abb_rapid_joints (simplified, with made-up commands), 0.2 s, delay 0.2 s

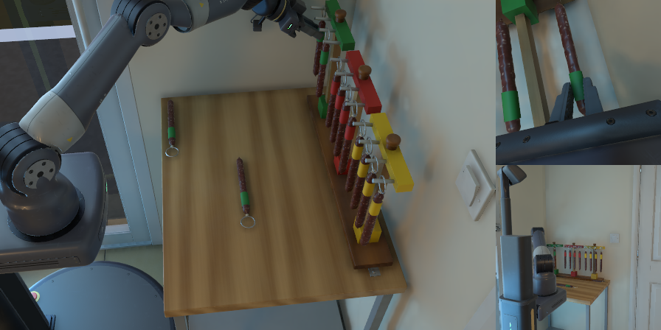R joints -41 68 31 -48 45 65, 736 432 237, 81 1 -58, -1 100 0, 17. Torso joints 536. Base. Camera 412 -746 1078, 8 65 -75, 99 -11 1
MoveAbsJ [-41.0,68.3,31.3,-48.5,44.9,65.1], v10, fine, tool0;
g_MoveTo 17.1;
Set_torso [536.0];
Set_base [0.0,0.0,0.0];

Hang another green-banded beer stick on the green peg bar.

MoveAbsJ [-41.4,66.9,33.6,-49.4,44.6,66.5], v50, fine, tool0;
g_MoveTo 15.1;
